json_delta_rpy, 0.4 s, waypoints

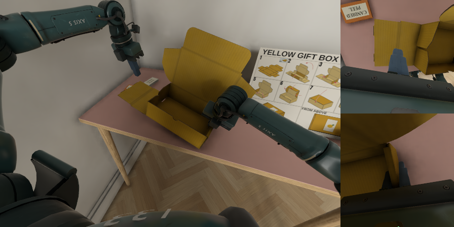R 547 36 24, 40 16 -90, -14 -96 -23, 9. L 551 376 187, 23 -10 -97, -26 -96 4, 0. Base. Head 24 41. Camera 106 33 435, 69 30 -65, 40 -92 0

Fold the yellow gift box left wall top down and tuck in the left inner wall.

{"right": {"position": {"x": 1.4, "y": -3.2, "z": -5.9}, "rotation": {"roll": 10.1, "pitch": -3.5, "yaw": -0.8}, "grip": 0.00}, "left": {"position": {"x": 28.4, "y": 56.8, "z": 22.9}, "rotation": {"roll": 0.4, "pitch": -4.9, "yaw": -1.9}}, "base": {"forward": 0.1, "left": 0.1, "turn_left": 0.0}}
